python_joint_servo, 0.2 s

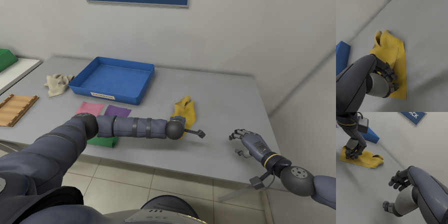R joints 65 81 -113 133 -32 -31 101, 413 -223 106, 37 20 -91, 80 42 42, 40, tips 15 20 124, 21 74 126, 4 74 125, -13 75 122, -28 77 110. L joints 52 23 -88 103 14 -79 83, 488 14 18, 3 0 -100, -100 5 -3, 6, tips 15 -36 125, 21 -57 125, 4 -58 126, -13 -58 122, -28 -60 109. Torso joints 787. Base. Head 10 52. Camera 124 13 642, 60 11 -79, 17 -98 0
right.servo_j([1.142, 1.411, -1.968, 2.323, -0.560, -0.549, 1.762])
right.gripper.move(0.040)
right.move_thumb(0.015, 0.020, 0.124)
right.move_index(0.021, 0.074, 0.126)
right.move_middle(0.004, 0.074, 0.125)
right.move_ring(-0.013, 0.075, 0.122)
right.move_little(-0.028, 0.077, 0.110)
left.servo_j([0.906, 0.405, -1.537, 1.805, 0.249, -1.381, 1.455])
left.gripper.move(0.006)
left.move_thumb(0.015, -0.036, 0.125)
left.move_index(0.021, -0.057, 0.125)
left.move_middle(0.004, -0.058, 0.126)
left.move_ring(-0.013, -0.058, 0.122)
left.move_little(-0.028, -0.060, 0.109)
torso.move(0.787)
base.move(0.000, 0.000, 0.000)
head.move(0.175, 0.909)

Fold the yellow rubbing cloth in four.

right.servo_j([1.142, 1.411, -1.967, 2.322, -0.560, -0.548, 1.763])
right.move_thumb(0.015, 0.019, 0.125)
right.move_index(0.021, 0.074, 0.125)
right.move_ring(-0.013, 0.074, 0.122)
left.servo_j([0.899, 0.403, -1.541, 1.798, 0.237, -1.373, 1.459])
left.move_index(0.021, -0.058, 0.125)
left.move_middle(0.004, -0.057, 0.126)
left.move_ring(-0.013, -0.059, 0.122)
head.move(0.177, 0.909)
